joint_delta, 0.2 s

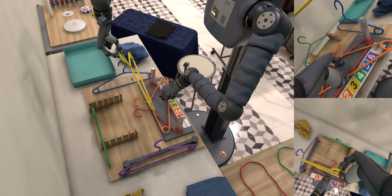R joints 101 15 -100 65 108 -83 62, 577 -18 464, -59 24 -77, 78 -10 -62, 4, tips 14 36 124, 24 54 125, 7 56 124, -10 43 56, -22 42 51. L joints 37 26 -102 106 -3 -67 82, 327 2 86, -3 1 -100, -92 40 3, 24, tips 15 -28 124, 24 -66 125, 6 -66 125, -10 -40 66, -21 -40 59. Torso joints 922. Base. Camera 752 750 1111, -23 -59 -77, -93 37 0

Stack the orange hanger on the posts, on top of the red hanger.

R500500500500500499500496t502515494i497492497m499493496r500500500l500500500 L500500500500499499500499t500500500r500500500l499500500 B500500500
